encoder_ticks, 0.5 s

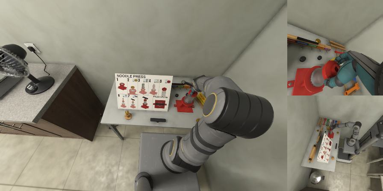R joints 18 5 -2 124 -39 22 58, 448 -169 195, 0 2 -100, 72 -70 -1, 52, tips 12 7 105, 18 71 106, 3 72 105. Torso joints 574. Base. Head 3 54. Camera 13 162 736, 59 3 -81, 5 -100 0
2250,2106,2027,3455,1602,2294,2706,52,12,7,105,18,71,106,3,72,105,574,0,0,2048,2081,2663

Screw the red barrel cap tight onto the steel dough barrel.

2108,2317,1991,3171,1627,2838,3375,37,14,26,102,17,57,104,4,63,104,574,0,0,2048,2080,2662
